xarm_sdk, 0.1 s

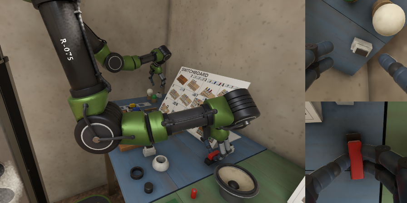R 506 -332 858, 24 0 -97, 1 -100 0, 9, tips 0 -14 144, 12 13 146, -12 13 147. L 683 318 931, 18 4 -98, -41 91 -4, 57, tips 0 38 145, 12 -36 146, -12 -36 147. Base. Camera 73 -599 1226, 49 79 -36, 85 -52 3
right.set_servo_cartesian([506.5, -331.8, 858.4, 180.0, -13.9, 0.3])
right.set_gripper_position(64)
right.move_thumb(0.0, -13.8, 144.2)
right.move_index(11.5, 13.0, 146.1)
right.move_middle(-11.5, 12.5, 146.5)
left.set_servo_cartesian([683.0, 317.7, 930.6, -177.8, 10.1, -155.2])
left.set_gripper_position(382)
left.move_thumb(0.0, 37.6, 145.4)
left.move_index(11.5, -36.1, 146.3)
left.move_middle(-11.5, -36.3, 146.6)
base.move(0.0, 0.0, 0.0)

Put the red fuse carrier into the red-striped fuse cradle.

right.set_servo_cartesian([506.1, -331.5, 858.6, 180.0, -13.9, 0.3])
right.set_gripper_position(0)
right.move_thumb(0.0, 12.4, 129.7)
right.move_index(11.5, -8.9, 135.2)
right.move_middle(-11.5, -10.5, 135.5)
left.set_servo_cartesian([713.5, 343.5, 900.4, -179.8, 6.6, -170.0])
left.set_gripper_position(384)
left.move_thumb(0.0, 37.9, 145.0)
left.move_index(11.5, -36.3, 146.3)
left.move_middle(-11.5, -36.6, 146.6)
base.move(0.1, -0.1, 0.0)
